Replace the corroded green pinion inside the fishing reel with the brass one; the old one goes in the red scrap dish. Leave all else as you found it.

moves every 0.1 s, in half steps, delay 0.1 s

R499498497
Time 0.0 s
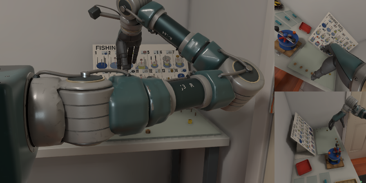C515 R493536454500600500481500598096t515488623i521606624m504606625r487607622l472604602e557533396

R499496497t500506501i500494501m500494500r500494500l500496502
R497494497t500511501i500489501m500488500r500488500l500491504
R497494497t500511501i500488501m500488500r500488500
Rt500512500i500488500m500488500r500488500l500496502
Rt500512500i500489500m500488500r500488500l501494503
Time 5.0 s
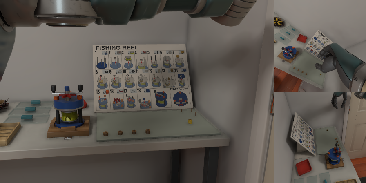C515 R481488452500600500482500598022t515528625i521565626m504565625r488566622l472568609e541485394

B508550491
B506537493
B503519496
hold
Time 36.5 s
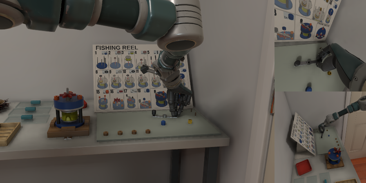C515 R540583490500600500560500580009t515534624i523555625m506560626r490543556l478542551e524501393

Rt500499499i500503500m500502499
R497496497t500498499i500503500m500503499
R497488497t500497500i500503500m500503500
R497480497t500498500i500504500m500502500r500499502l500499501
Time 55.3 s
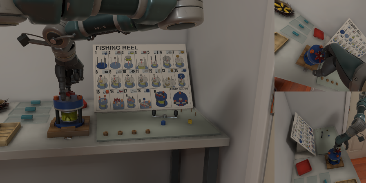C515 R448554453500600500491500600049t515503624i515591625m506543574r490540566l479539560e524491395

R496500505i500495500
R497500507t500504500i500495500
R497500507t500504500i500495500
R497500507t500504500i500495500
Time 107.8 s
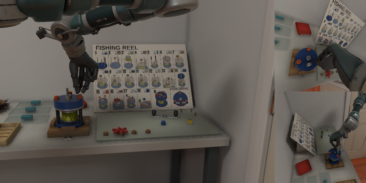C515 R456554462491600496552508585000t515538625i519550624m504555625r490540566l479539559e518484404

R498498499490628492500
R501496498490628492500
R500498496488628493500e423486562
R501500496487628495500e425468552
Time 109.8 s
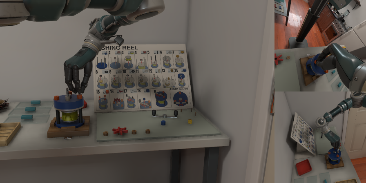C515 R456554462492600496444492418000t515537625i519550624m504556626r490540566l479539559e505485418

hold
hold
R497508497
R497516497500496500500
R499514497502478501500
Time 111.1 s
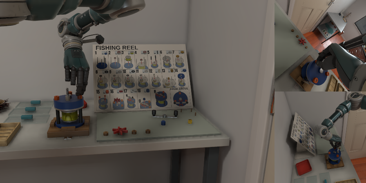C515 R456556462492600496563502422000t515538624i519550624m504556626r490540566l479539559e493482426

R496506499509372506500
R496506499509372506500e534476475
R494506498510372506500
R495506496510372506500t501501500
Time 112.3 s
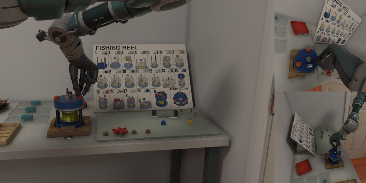C515 R456555462492600496540507592001t515537625i519550624m504556626r490540566l479539559e519480402

hold
hold
hold
R499498497501504496500t500499500i503506501m502502500
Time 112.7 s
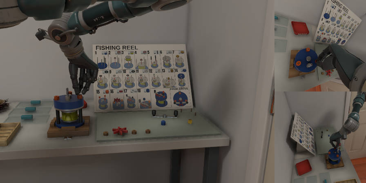C515 R456555462492600496540507592001t515537625i519550624m504556626r490540566l479539559e519480402

R499498497503508493500t500494500i504513502m502507500
R497498497504510491500
R495500496503510493500
R498500495503510493500i501502500
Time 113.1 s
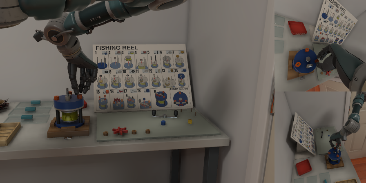C515 R456555462497600498546503589016t515532625i523562626m506562626r490540566l479539559e517479405

R497498497504508491500
R497498497502506494500
hold
hold
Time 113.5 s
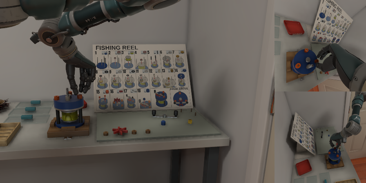C515 R456554462500600500549500587016t515531625i524562626m506563626r490540566l479539559e515479407

hold
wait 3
R497506497
R495514496
R495516496
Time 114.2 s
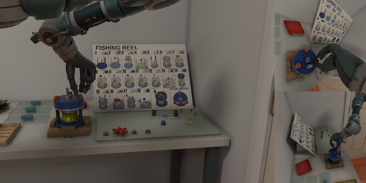C515 R456555462500600500549500587016t515531625i524563626m506563626r490540566l479539559e515480408

R496512499
hold
R499502497
hold
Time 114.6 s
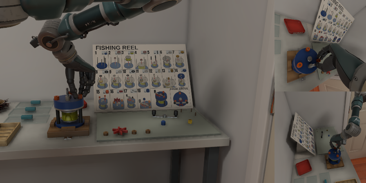C515 R455558462500600500549500587016t515531625i524563626m506563626r490540566l479539559e514480408

hold
Rt500504500i500496500m500496500
Rt500506500i500494500m500494500
Rt500506500i500494500m500494500
Rt500502499i500493499m500499499
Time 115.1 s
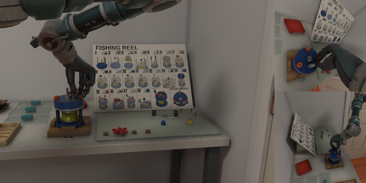C515 R455558462500600500549500587009t515535625i524558626m506559626r490540566l479539559e514480408

Rt500505498i499497499m500497498
Rt501509497i499497498m500496497r500500497l500501498
Rt501507498i499498499m500497499l501500497
Rr500500497l501500497
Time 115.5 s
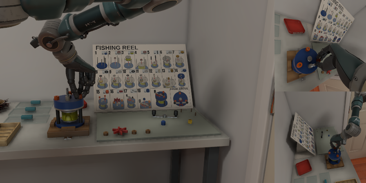C515 R455558462500600500549500587008t515535624i524558626m506558625r490540564l479539558e514480408

Ri499497499r500500497l500500498
Rt500505499r500501498l500501498
hold
hold
R497498497500468500500t501506498r500501499
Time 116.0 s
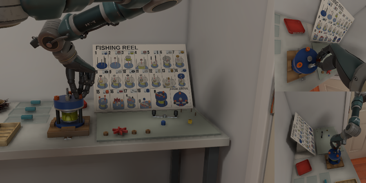C515 R455558462500600500549500587008t515535625i524558626m506558626r490541561l479540555e514480408

R497498497500438500500
R498498495500422500500
R499498497500422500500
R498496499502432501500i499496499l500501499
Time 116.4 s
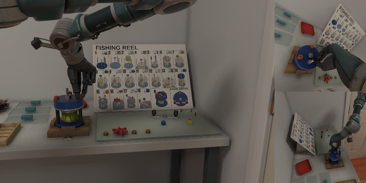C515 R456558461501600499504501600008t515536624i524558626m506559626r490541560l479540555e523482398

R498492499501442503500t500506498i499495498m500496498r499501499
R496490499500448500500t500505499i499496499m500497499
R496490499500454500500t500506499
R499492497502470501500t500507498
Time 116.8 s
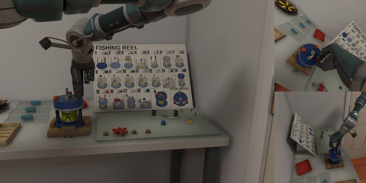C515 R455557462501600500467501594008t515535625i524558626m506558626r490542559l478541554e526483391

R499494497t500508497r500500499l500500499
Rm500496498
Rt500506499i500496499m500496498r500500499
hold
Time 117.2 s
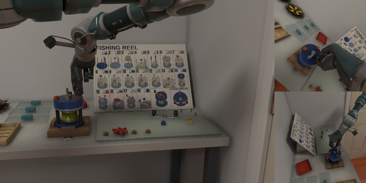C515 R456556462500600501462500592000t515541623i523555625m506557625r490542558l478541553e527483390

Ri500498499r500501499l501500499
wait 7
Rt500501499i500501500
Rt500497500i500504501m500500499r500498503l501499503
Rt500492501i500507501m500503500r500499504l500499503
Rt500491501i500507501m500504500r500498507l500499506
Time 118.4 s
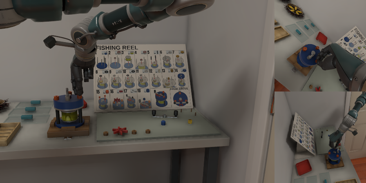C515 R456556462500600501462500592001t515541623i523556625m506557625r490541559l479540554e527483390

R500504496t500490502r500499505
R500502496t500493501r500499503l500499504
Rt500498500r500500502
Rt500501500r500500501
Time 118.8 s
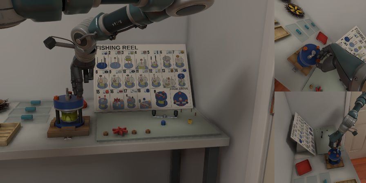C515 R456556462500600500462500592016t515531624i523561625m506561625r490540565l478539559e527483390

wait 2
R496498499
R496494499
R496490499
R496486499
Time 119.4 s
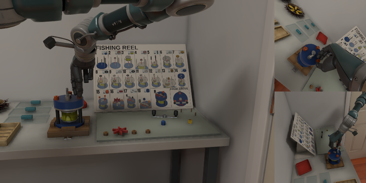C515 R455556462500600500462500592014t515532624i523561625m506561625r490540566l478539560e527483390

R497488497
hold
hold
hold
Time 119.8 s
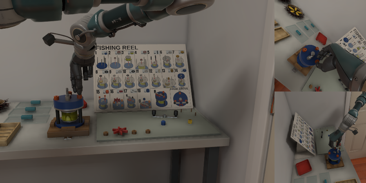C515 R455554462500600500462500592014t515532624i523561625m506561625r490540566l478539560e527483390

R498498499493542508500t500505500i500495500m500495500e496520509
R500498500486586514500
R500500500487612510500t500503500i500497500m500498500
R499498502491616501500t501509497i499495498m500496498r500500499l501501499
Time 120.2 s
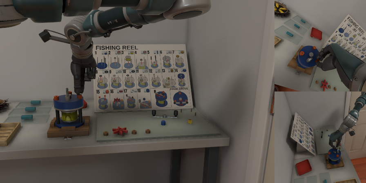C515 R456554462492600495508506599006t515536624i523557626m506557625r490540566l478539560e525485395

R497498503491620494500t500501500i500499500m500499500r500501500l501500500
R497498501490622492500t500505498i500497499m500498499r500500499l500500499
R500498500490620492500t501512496i499494498m500495498r500500498l500500498e420484586
R501498498490620492500t502520491i498489496m499490495r500500497l501500497
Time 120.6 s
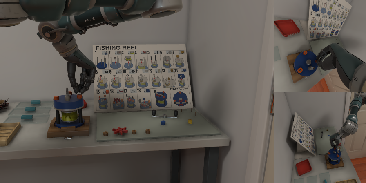C515 R455554462491599495579510560000t516544622i523553624m506554624r490540565l479539559e511484413

R501496498490620492500t502514494i498492497m500493497r500500497l501501497e430494560
R501498496490622494500t500492503i501503501m501504502r500500502l500500502e429484553
R501498496490622494500r500500502l500500502e436464541
R501496498490620492500r500500502
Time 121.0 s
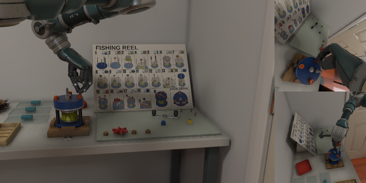C515 R455554462491600496598508479000t516541624i524555625m507555625r490540565l479539559e497480423

R499496497491620494500m500501501r500500501l500500501
R499498497491620494500r500500501
R501500496491620494500
R500500496490620494500
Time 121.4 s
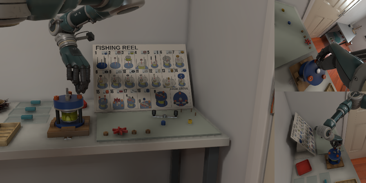C515 R456554462492600496550500413003t515538625i524556625m507556626r490540566l479539559e494483426

R498498495491620496500
R498498495491620496500
R499498493491620494500
R499500493491618494500
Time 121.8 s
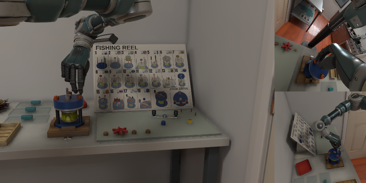C515 R456554462492600495468493406003t515538625i524556625m507556626r490540566l479539559e501487421

R498500495491618494500
R498500495491620494500
R495498496493620495500
R495498496493620495500
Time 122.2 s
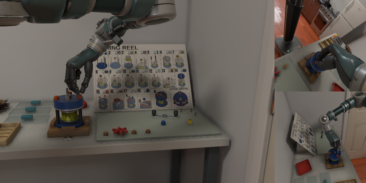C515 R456554462493600495408491461003t515538625i524556625m507556626r490540566l479539559e516488407

R495498496493616495500
R495498496493610495500
R493498495496582499500
R493498495500542500500
